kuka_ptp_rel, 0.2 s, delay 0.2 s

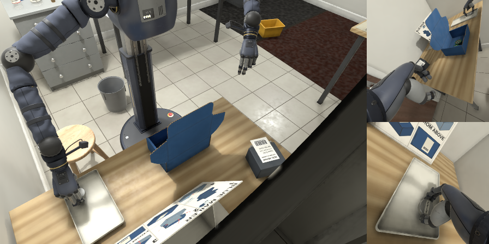R joints 19 73 -54 72 70 -16 18, 465 -581 799, 0 1 -100, 98 -20 0, 39, tips 15 19 124, 24 73 125, 6 72 125, -9 41 58, -21 41 52. L joints 55 86 -78 123 83 -26 -11, 433 271 994, 13 -12 -98, -70 70 -18, 32, tips 15 -24 124, 24 -70 125, 6 -70 125, -10 -40 66, -21 -39 59. Torso joints 789. Base. Camera 991 -485 1665, -52 39 -76, 59 81 1

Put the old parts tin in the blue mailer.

R: PTP_REL {A1 0.01, A2 2.62, A3 0.75, A4 3.01, A5 -0.07, A6 -1.39, A7 1.48}
R: GRIP(24.0)
L: PTP_REL {A1 0.02, A2 -0.05, A3 0.02, A4 -0.02, A5 -0.04, A6 -0.06, A7 0.06}
L: GRIP(31.9)
